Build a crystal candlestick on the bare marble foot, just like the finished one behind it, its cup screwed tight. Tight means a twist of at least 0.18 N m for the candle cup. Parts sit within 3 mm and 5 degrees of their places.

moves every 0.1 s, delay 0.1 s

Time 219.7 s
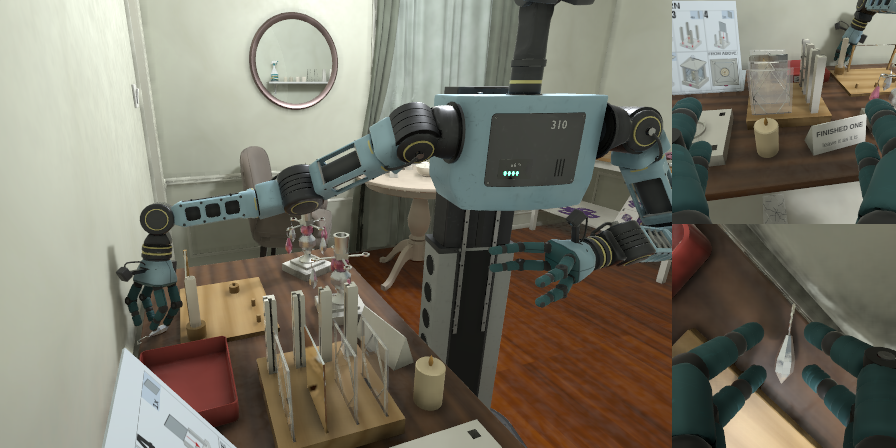C519 R399618439491597476407500537028t519478632i519522631m481522631r481478631e477554471 L578577413404518477477500597112t519566631i519434631m481434631r481566631e689579473

hold
R501504500
R501508500
R501511500
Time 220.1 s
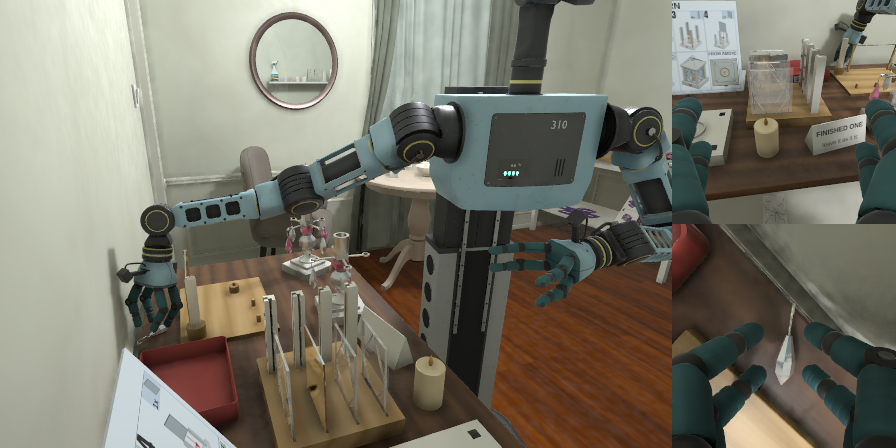C519 R399619439490597476407500537028t519478632i519522631m481522631r481478631e477554470 L578577413404518477477500597112t519566631i519434631m481434631r481566631e689579473

R501512500
R501511500
R501509500
hold
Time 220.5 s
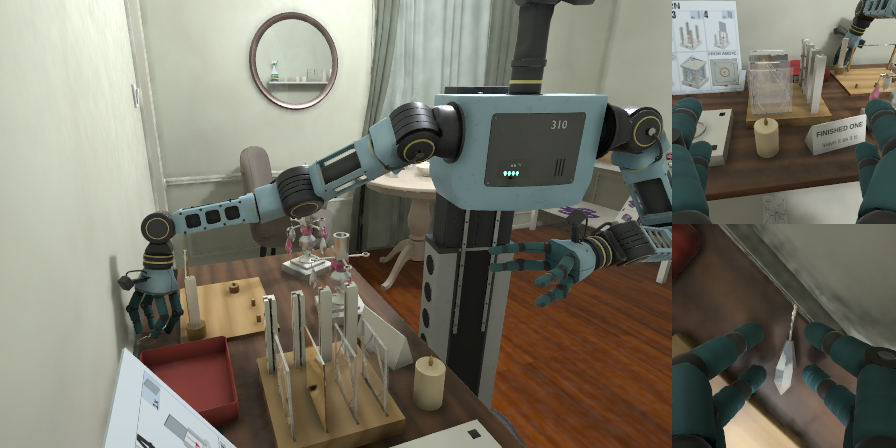C519 R399624439490597476407500537028t519478632i519522631m481522631r481478631e477555468 L578577413404518477477500597112t519566631i519434631m481434631r481566631e689579473

R501502500
hold
hold
Rt500507500i500494500m500494500r500506500
hold
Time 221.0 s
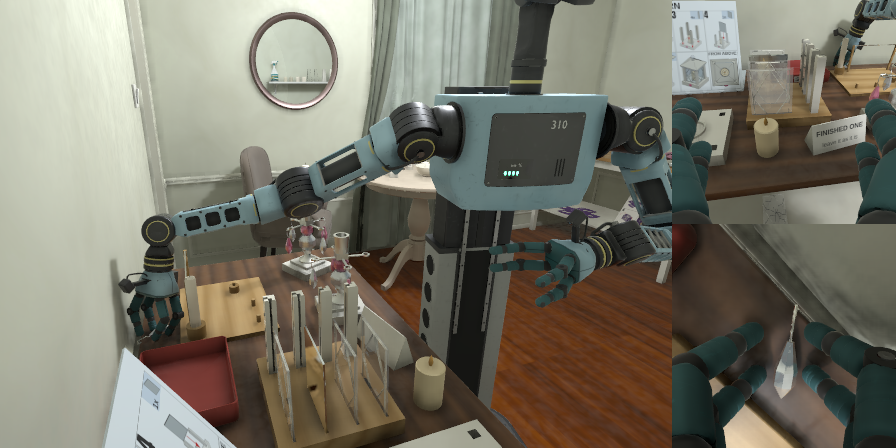C519 R399624439490597476407500537026t519479632i519521631m481522631r481479631e477555467 L578577413404517477477500597112t519566631i519434631m481434631r481566631e689579473

Rt500507500
Rt500507500i500494500m500494500r500506500
Rt500507500i500494500m500494500r500506500
Rt500507500i500494500m500499500r500501500
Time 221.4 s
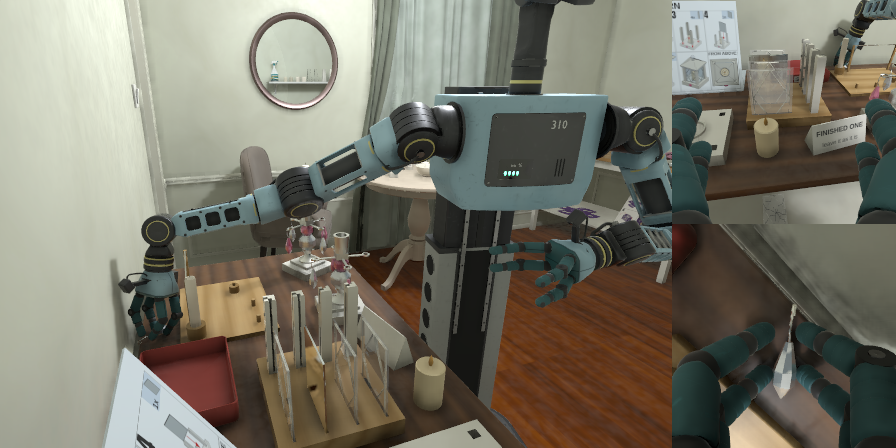C519 R399624439490597476407500537010t519489632i519514631m481516632r481484632e477555467 L578577413404517477477500597112t519566631i519434631m481434631r481566631e689579473

Rt500507499i500494499
Ri500494500
Ri500495500
Ri500495500
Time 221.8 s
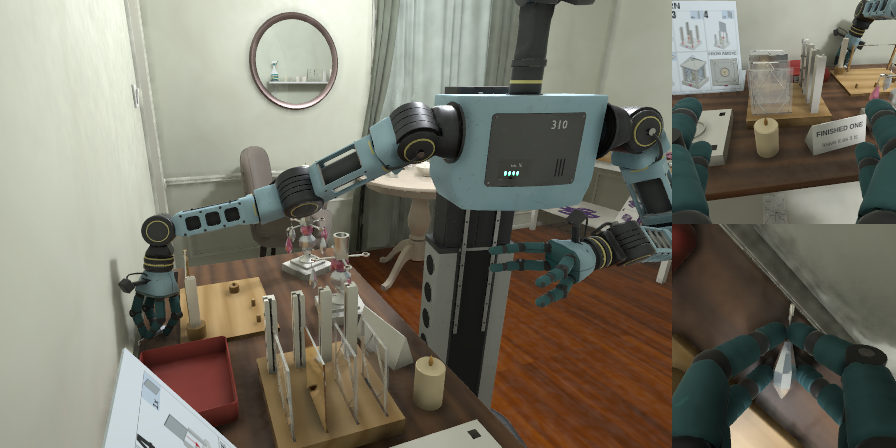C519 R399624439490597476407500537000t519495631i519509631m481517632r481484632e477555467 L578577413404517477477500597112t519566631i519434631m481434631r481566631e689579473

Rt500503499i500497498m500495498r500505498
Rt500504498i500495497m500493498r500507498
hold
hold
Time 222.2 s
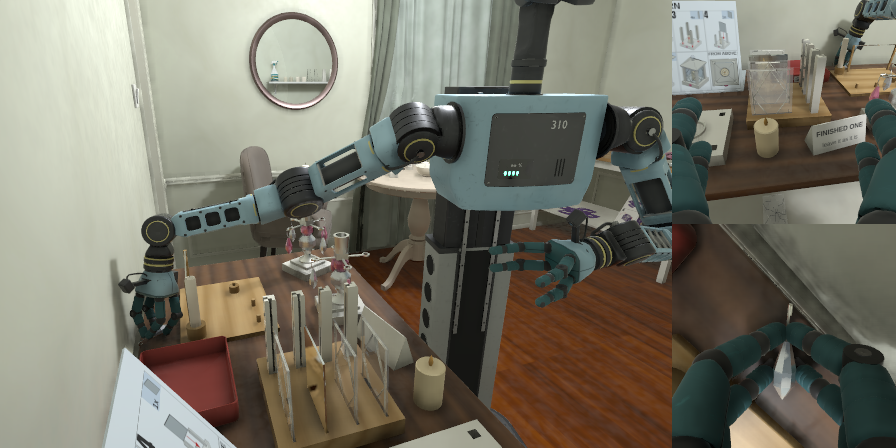C519 R399624439490597476407500537000t519496631i519508631m481516631r481484631e477555467 L578577413404517477477500597112t519566631i519434631m481434631r481566631e689579473

R501498501
R501496501
R501493501
R501491500
R501490500
